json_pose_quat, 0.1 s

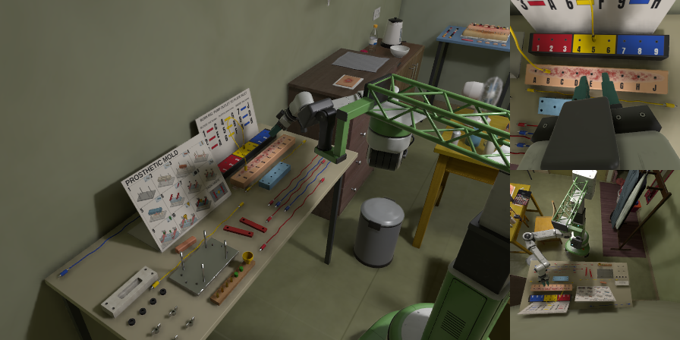R 923 -23 167, 56 29 -78, 48 -88 2, 26. Base. Camera -275 1103 1086, 63 -53 -57, -65 -76 -1
{"arm": {"position": [0.923, -0.023, 0.167], "rotation": [0.072, -0.912, -0.237, -0.326], "gripper": 0.026}, "base": [0.000, 0.000, 0.000]}

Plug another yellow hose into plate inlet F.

{"arm": {"position": [0.880, -0.015, 0.170], "rotation": [0.059, -0.922, -0.273, -0.269]}}
